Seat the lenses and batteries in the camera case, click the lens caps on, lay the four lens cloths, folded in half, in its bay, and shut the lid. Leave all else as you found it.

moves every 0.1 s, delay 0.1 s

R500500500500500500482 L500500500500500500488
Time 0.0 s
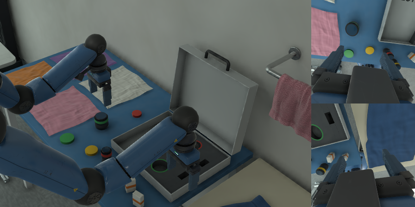C538 R521753480500600500558500418094e456719442 L449753583500600500558500419094e389719536

R496500501 L500501500
R491501504 L499502501
R485503508 L498505503
R479505511 L498507504
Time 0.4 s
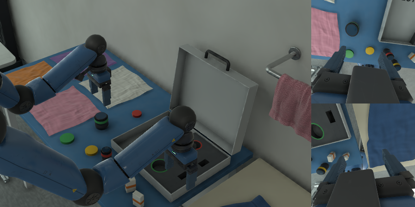C538 R518754482500600500558500418083e453720442 L449755583500600500558500419082e389719536

R474506514 L499509505
R469508516 L499511506
R466509517 L498512507
R465508517 L498513506
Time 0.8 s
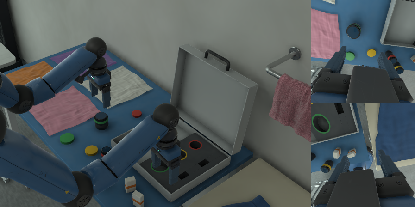C538 R504758489500600500558500418076e445724442 L448759586500600500558500419082e389719537

R464507517 L498513506
R464507517 L498512506
R465507517 L498512507
R465507517 L498512507
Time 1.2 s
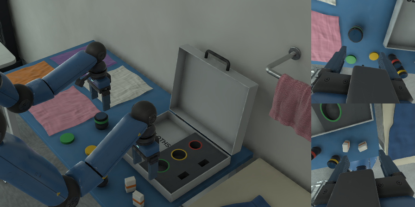C538 R489761497500600500558500418076e436727442 L448765589500600500558500418082e388719537

R465507517 L498512507
R465507517 L499512506
R465507518 L499512506
R465508518 L498512507
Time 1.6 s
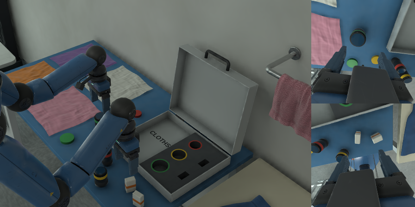C538 R473764505500600500558500418076e430729443 L447771592500600500558500419082e388718539

R466511517 L498512507
R468515517 L498512506
R473518515 L498511505
R480519512 L498510505
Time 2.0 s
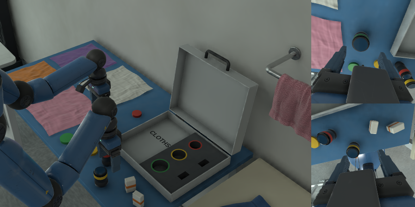C538 R459771513500600499558499418076e425730444 L446776595500600500558500418082e388717540

R486517508 L499508504
R490513506 L500505503
R494508503 L500502501
R498503501
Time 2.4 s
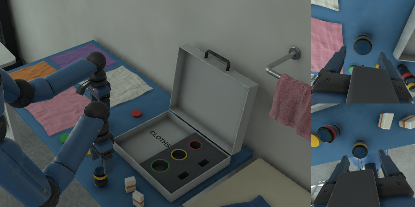C538 R455777516500600500558500418076e423730444 L446779596500600500558500419082e388717541

L500500500
hold
hold
R499502501 L500502500
R497506502 L500506500
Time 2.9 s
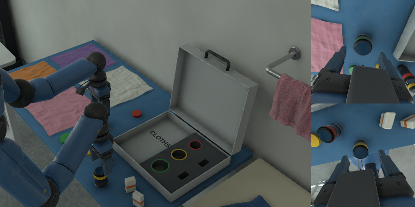C538 R454777516500600500558500418076e423730444 L446780596500600500558500418082e388717541

R496511503 L500510500
R495517503 L499514500
R496520502 L499517500
R498521501 L500517500
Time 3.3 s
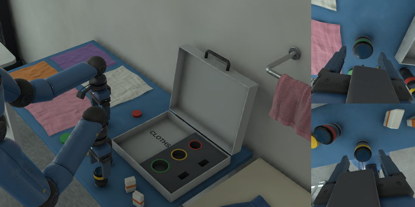C538 R453784517500600500558500418076e422730444 L446786596500600500558500418082e389716542

R499518501 L500515500
R500513500 L500511499
R500507500 L500506499
L500502500
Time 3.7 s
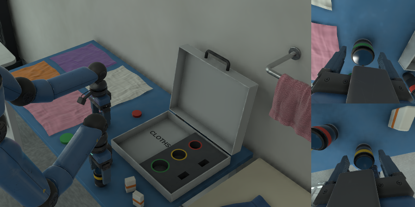C538 R453791518500600500558500418076e422730444 L446791596500600500558500418082e389715542

R500500500
hold
R500500500500500500494 L500500500500500500494
hold
L500499500
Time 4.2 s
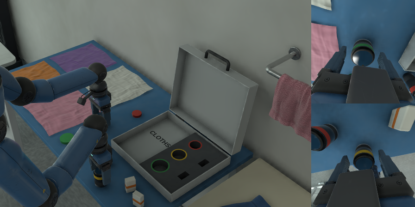C538 R453791518500600500558500418076e422730444 L446791596500600500558500418082e389715542

hold
R500499500500500500494 L500500499500500500494
L500500499
R500500500501500500494 L500500500500500500494
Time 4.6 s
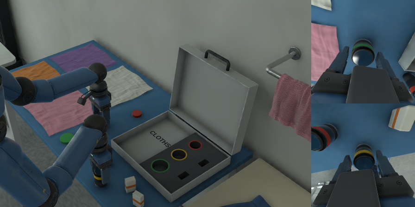C538 R453791518500600500558500418064e422730444 L446791596500600500558500418070e389715542

hold
R500500499500500500494 L500499500500500500494
hold
R499499500500500500494 L499499500500500500494
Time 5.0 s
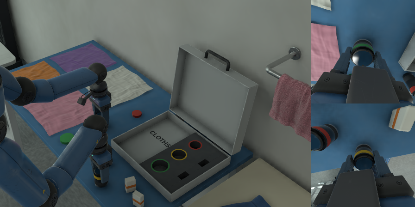C538 R453791518500600500558500418052e422730443 L446791596500600500558500418058e390715542

L499500500
R500499500500500500494
hold
L500500500500500500494
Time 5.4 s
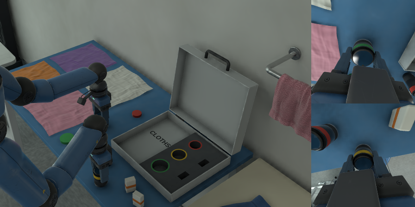C538 R453791518500600500558500418047e422730443 L446791596500600500558500419055e389715542

hold
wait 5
R500493500 L500498500
R500486500 L500496500
R499479500 L500494500
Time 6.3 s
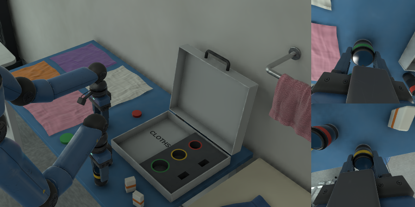C538 R453788518500600500558500418047e422730443 L446791596500600500558500419055e389715542

R500474500 L500492499
R503468501 L499489499
R508466502499499500500 L499487499
R519475505 L500488500
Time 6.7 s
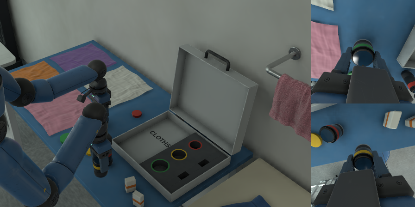C538 R454775518500600500558500419047e424729446 L446787596500600500558500418055e389716542

R530486509 L501489500
R535495511 L500489500
R536498511 L500489500
R536499511 L500488500
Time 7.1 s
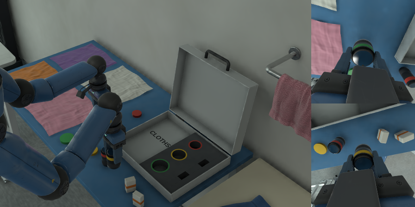C538 R469772523499600499559500419047e431724453 L446782596500600500558500419055e388717541

R535498511 L500487499
R531498509 L499489499
R526498507 L500492500
R519499506 L500493500
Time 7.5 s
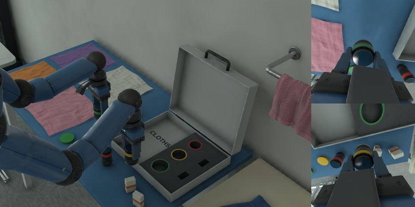C538 R483771527499600499559500419047e440718460 L446778596500600500558500419055e388717541

R513499504 L500494500
R506498502
R502498500
hold
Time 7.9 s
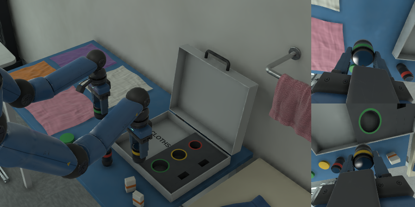C538 R487771528500600500559500419047e442716462 L446777596500600500558500419055e388717541

hold
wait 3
R499500500
hold
hold
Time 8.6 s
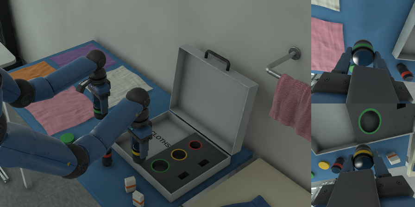C538 R487772528500600500559500419047e442716462 L446777596500600500558500419055e388717541

hold
R499498499 L499498499
R499498498 L499498498 B501501500
R499499497 L499499497
R499499497 L499499497 B502502500
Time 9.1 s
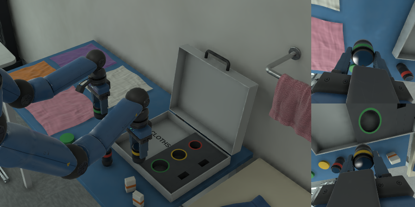C538 R487772528500600500559500419047e442716462 L446777596500600500558500419055e388717541

R499499496 L499499496 B503502500
R498499495 L498498495 B505503500
R498499494 L498499494 B505504500
R498499493 L498499493 B505504500
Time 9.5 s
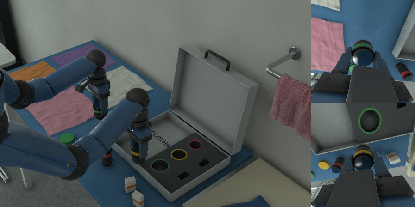C538 R487772528500600500559500419047e442718462 L446777596500600500558500419055e388718542

R497499492 L498499492 B506504500
R497499492 L497499491 B507505500
R497499491 L497499490 B508506500
R497499490 L497499490 B508506500
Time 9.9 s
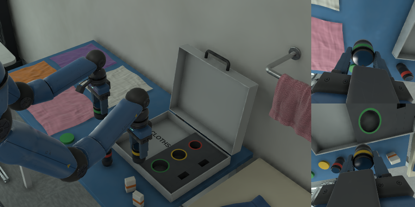C538 R487772528500600500559500419047e441720463 L446777596500600500558500419055e387721542

R497499489 L496499490 B509507500
R496499488 L496499489 B509507500
R495499488 L496498488 B510508500
R496499487 L496499487 B510508500
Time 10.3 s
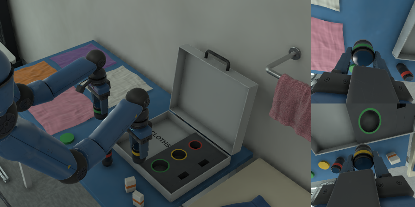C538 R487772528500600500559500419047e441723463 L446777596500600500558500419055e386723544

R496499487 L496499487 B511508500
R496499486 L495499486 B512508500
R496499485 L496498486 B512509500
R495500485 L496499485 B512509500
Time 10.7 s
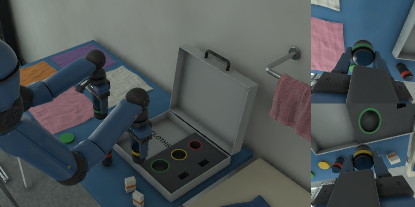C538 R487772528500600500559500419047e440726464 L446777596500600500558500419055e385726546

R495499486 L495499485 B512509500
R495499485 L494499484 B513510500
R495499484 L495499484 B513510500
R495499484 L495499484 B513510500
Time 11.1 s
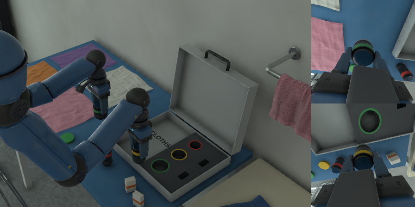C538 R487772528500600500559500419047e439729466 L446777596500600500558500419055e383729548

R495499484 L495499484 B513510500
R495499483 L495499484 B514510500
R494500484 L495499484 B514510500
R495499484 L495499484 B513510501
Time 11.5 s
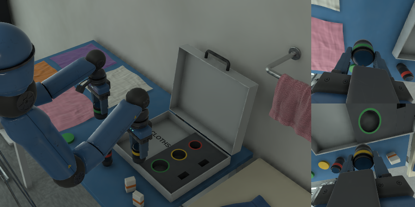C538 R487772528500600500559500419047e438731468 L446777596500600500558500419055e382731551

R495499484 L495499484 B513510501
R495499484 L495498484 B513510500
R495499484 L495499484 B513510499
R495499484 L495499484 B513510500
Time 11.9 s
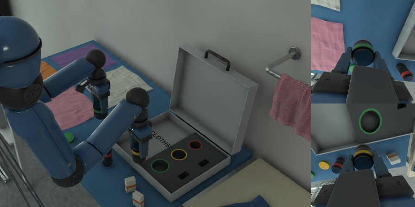C538 R487772528500600500559500419047e436733469 L446777596500600500558500419055e380732554

R495499485 L495499484 B513509500
R495500485 L495499485 B512509500
R496499485 L495499486 B512509500
R495499486 L496499486 B512509500
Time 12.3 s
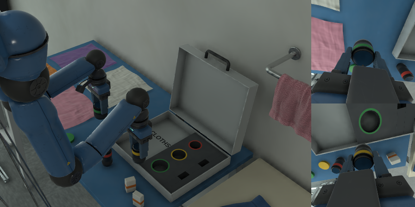C538 R487772528500600500559500419047e435734471 L446777596500600500558500419055e378734557

R495499487 L496499486 B511509500
R496499487 L496499487 B510508500
R496499488 L496498488 B510508500
R496499488 L496499488 B510507500
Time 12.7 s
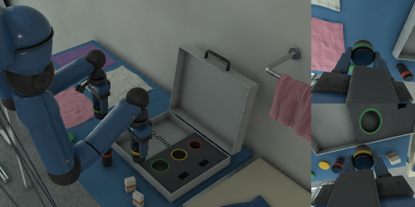C538 R486772528500600500559500419047e433735473 L446777597500600500558500419055e377734560

R497499489 L496499489 B509507500
R497499489 L497499490 B509506500
R497499490 L497499490 B508506500
R497499491 L497499491 B507505500
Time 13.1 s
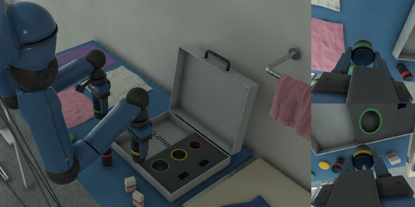C538 R487772528500600500559500419047e432735474 L446777597500600500558500419055e376735563

R497499492 L497499492 B506505500
R497499493 L497498493 B506505500
R498499494 L498498494 B505504500
R498499495 L498499495 B504503500
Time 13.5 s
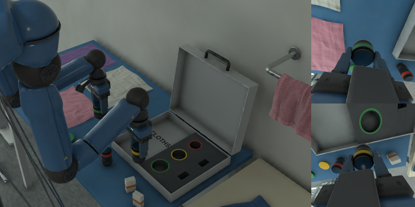C538 R487772528500600500559500419047e431735476 L446777597500600500558500419055e375735565

R498499495 L498499495 B504502500
R499499496 L499499496 B503502500
R500499498 L500499497 B502502500
R500499499
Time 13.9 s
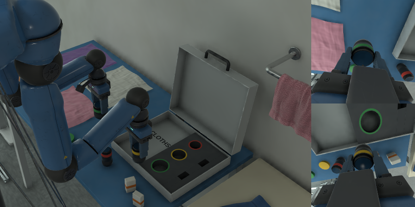C538 R487772528500600500559500419047e431736476 L446777597500600500558500419055e374735566

R499499499
hold
hold
hold
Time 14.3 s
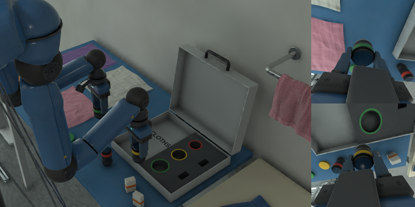C538 R487772528500600500559500419047e431736476 L446777597500600500558500419055e374735566

hold
hold
R504499502
R509499504
R515500507
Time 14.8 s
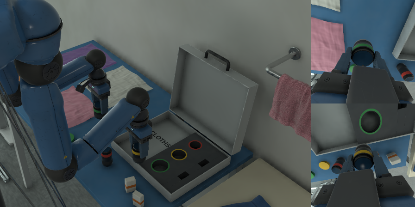C538 R488772529500600500559500419047e432735478 L446777597500600500558500419055e374735566

R519501509
R524501512
R528501513
R529500514
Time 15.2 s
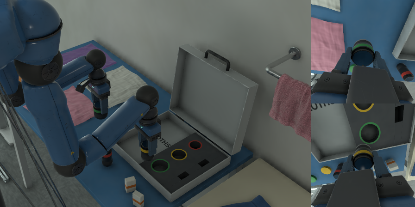C538 R497773533500600499559500419047e440734484 L446777597500600500558500419055e374735566

R529500514
R529501514
R529501513
R529502514501501499500
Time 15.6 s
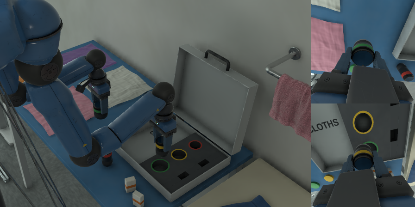C538 R511774539499600499559500419047e451731492 L446777597500600500558500419055e374735566

R528503513
R522507510
R515511507
R508512504
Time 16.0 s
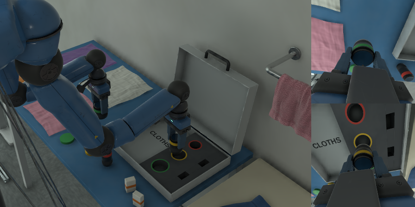C538 R522777544500600500558500419047e459728497 L446777597500600500558500419055e374735566

R503510501
R500505500
hold
R499499500
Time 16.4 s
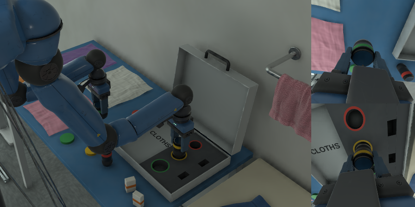C538 R524780545500600500558500419047e459727497 L446777597500600500558500419055e374735566

hold
hold
R499501500
R500503500
R500504499
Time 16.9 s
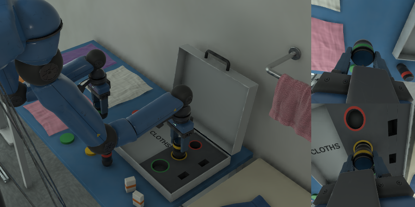C538 R524781545500600500558500419047e459728497 L446777597500600500558500419055e374735566

R500505499
R499508500
R499509500
R499509500
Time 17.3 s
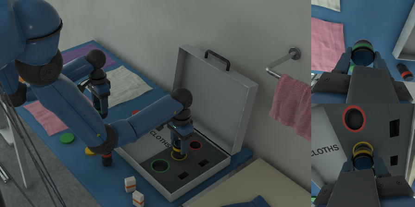C538 R523785545500600500558500419047e459728497 L446777597500600500558500419055e374735566

R500509500
R500508500
R500506500
R500504500
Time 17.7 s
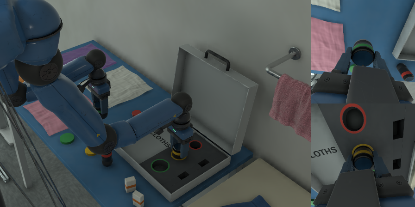C538 R524789545500600500558500419047e459728497 L446777597500600500558500419055e374735566

R500503499
hold
hold
hold
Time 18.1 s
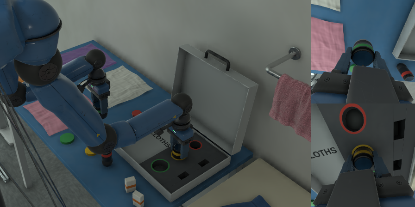C538 R524789545500600501558500419047e460727497 L446777597500600500558500419055e374735566

R500503500499500500521
hold
hold
hold
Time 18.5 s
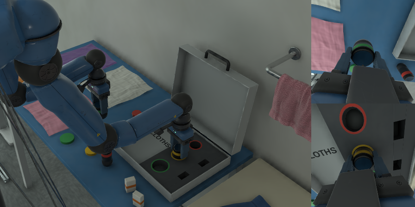C538 R523790545500600500558500419058e460727498 L446777597500600500558500419055e374735566

R500501500
hold
R499498499
hold
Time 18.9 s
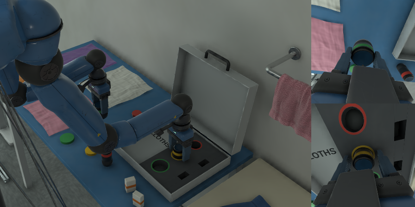C538 R524790545500600500558500419068e460727498 L446777597500600500558500419055e374735566

R500498500
hold
R500499500
hold
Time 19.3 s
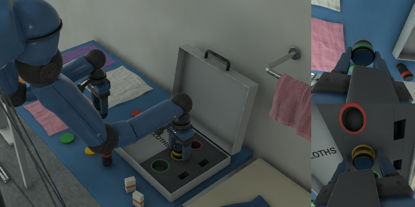C538 R524790545500600500558500419068e459727498 L446777597500600500558500419055e374735566

hold
R500493500
R500485500
R500478500
R498473499
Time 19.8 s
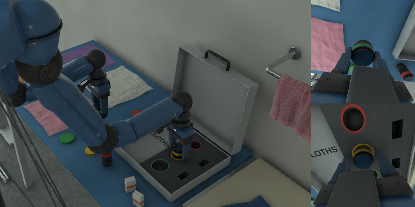C538 R524785545500600500558500419068e459727498 L446777597500600500558500419055e374735566

R489471499501500500500
R479473498
R468483497
R460494497
